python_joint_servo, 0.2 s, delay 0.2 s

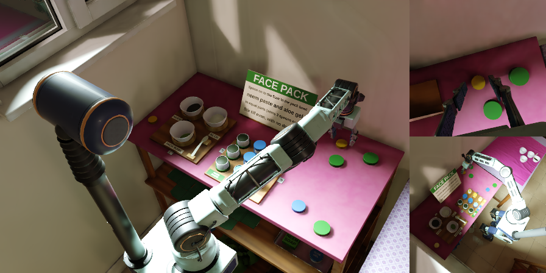R joints 30 65 43 53 -41 62 5, 737 -144 35, 21 -1 -98, 0 -100 1, 62. Torso joints 284. Base. Camera -275 -462 1146, 48 50 -72, 62 -77 -13
arm.servo_j([0.520, 1.128, 0.749, 0.924, -0.724, 1.088, 0.093])
arm.gripper.move(0.062)
torso.move(0.284)
base.move(0.000, 0.000, 0.000)

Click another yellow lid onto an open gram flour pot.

arm.servo_j([0.514, 1.153, 0.732, 0.929, -0.729, 1.055, 0.098])
